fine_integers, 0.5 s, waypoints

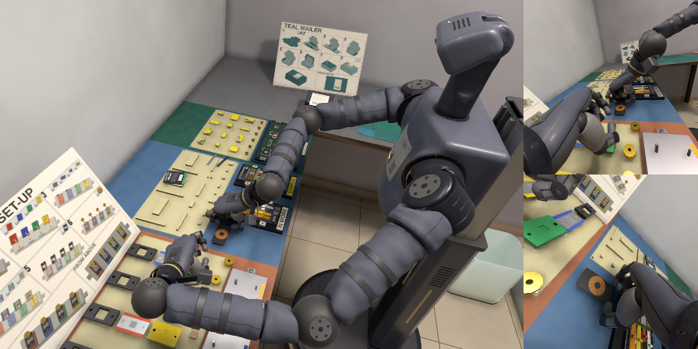R 528 144 -3, 3 -5 -100, 100 0 3, 21, tips 17 22 106, 17 71 108, 6 44 69, -10 41 61, -22 40 55. L 522 307 69, -34 -53 -78, -43 82 -38, 5, tips 17 -33 106, 18 -62 108, 6 -43 75, -10 -40 66, -21 -39 59. Base. Camera 330 800 790, 13 -75 -65, -96 -25 10
52783,14445,-290,21802,21769,-256,2069,1658,2153,10633,1671,7057,10815,626,4386,6852,-967,4095,6084,-2157,4044,5531,52167,30666,6873,4687,-25562,6767,476,1725,-3275,10618,1805,-6167,10801,643,-4336,7459,-1017,-4002,6572,-2127,-3904,5932,0,0,0

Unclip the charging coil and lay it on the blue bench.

52784,14400,-679,21802,21767,-167,1833,1645,2202,10595,1678,6859,10770,625,4387,6842,-974,4113,6139,-2130,4045,5531,52132,30665,6853,4687,-25556,6768,490,1718,-3297,10614,1800,-6149,10800,641,-4340,7473,-1025,-3991,6573,-2090,-3902,5928,0,0,1
